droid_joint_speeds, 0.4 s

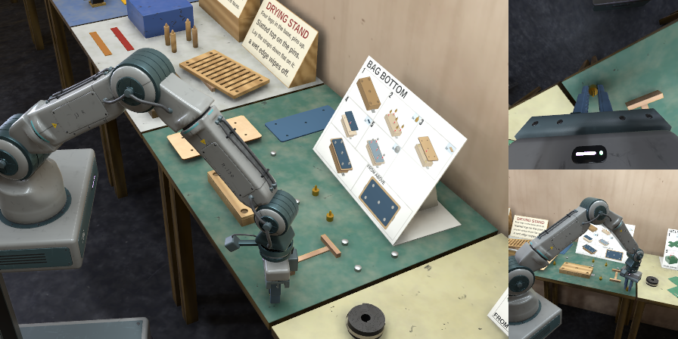R joints 21 50 -5 87 5 43 -28, 588 -242 20, 0 0 -100, 0 100 0, 16. Torso joints 507. Base. Camera 479 -1217 1090, 6 80 -60, 100 -7 0

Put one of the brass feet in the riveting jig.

[-0.26, -0.29, -0.01, 0.35, -0.01, -0.06, 0.23, 1.00, 0.000, 0.000, 0.000, 0.000]
